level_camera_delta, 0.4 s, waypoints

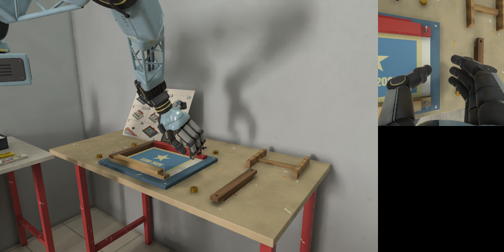R -8 334 965, 44 88 16, 72 -25 -64, 42, tips 0 -34 175, 30 31 178, 0 31 178, -30 31 178. Camera 433, -1 25 97, 100 2 0

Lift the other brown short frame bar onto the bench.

R373500607510497510501t500500500i500500500m500500500r500500500
